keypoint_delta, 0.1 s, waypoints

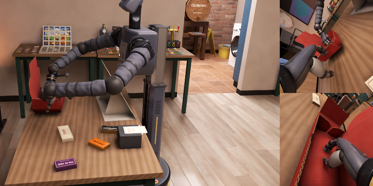R -546 774 1841, 0 100 -3, -13 -3 -99, 23, tips 12 32 122, 24 69 125, 6 71 125, -10 40 66, -21 39 60. L -473 673 1553, -33 90 27, 13 33 -94, 70, tips 15 -6 124, 24 -91 126, 6 -92 125, -10 -40 67, -21 -39 59. Base. Camera 790, 2 35 94, 100 -5 0

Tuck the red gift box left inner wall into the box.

R500517502506499527500501484t505483503i500506502m501503501r500500500l500500500 L497535499493488546505501486t500483500i500516500m500516500r500500500l500500500 B500500499
